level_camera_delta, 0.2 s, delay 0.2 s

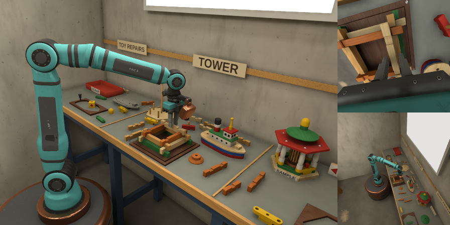R 40 534 1102, 0 100 0, 70 0 72, 26. Base. Camera 636, 1 40 92, 100 -4 0

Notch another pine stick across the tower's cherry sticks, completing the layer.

R545466524500501500500
